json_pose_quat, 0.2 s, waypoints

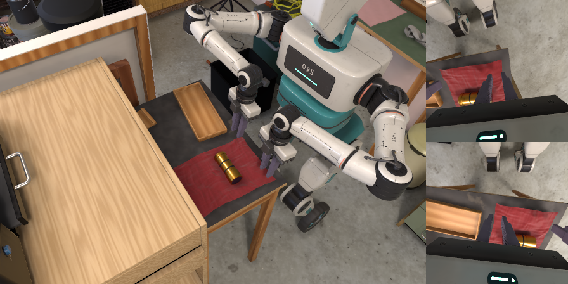R 359 -78 68, 10 -2 -99, 13 99 0, 26. L 386 112 69, 10 -1 -99, 13 99 0, 26. Base. Camera 906 488 1064, -36 -47 -81, -80 60 1
{"right": {"position": [0.359, -0.078, 0.068], "rotation": [0.053, 0.063, 0.997, -0.005], "gripper": 0.026}, "left": {"position": [0.386, 0.112, 0.069], "rotation": [0.052, 0.064, 0.997, -0.004], "gripper": 0.026}, "base": [0.000, 0.000, 0.000]}

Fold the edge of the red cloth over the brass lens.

{"right": {"position": [0.345, -0.074, 0.045], "rotation": [0.022, 0.063, 0.998, -0.004]}, "left": {"position": [0.370, 0.115, 0.047], "rotation": [0.021, 0.064, 0.998, -0.003]}}
